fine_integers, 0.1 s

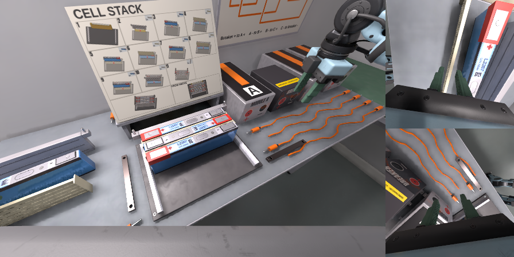R 564 -362 187, 1 0 -100, -100 7 -1, 50. L 251 472 100, 0 0 -100, 90 44 0, 28. Base. Head 0 50. Camera 184 0 461, 64 0 -77, 0 -100 0
56444,-36205,18725,-21390,22929,-116,4986,25080,47218,9958,-16686,-26599,71,2812,0,0,0,0,8727

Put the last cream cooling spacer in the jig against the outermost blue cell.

56439,-36205,18736,-21389,22928,-118,4986,25179,47318,9058,-16683,-26603,74,2812,4,-16,1,0,8723
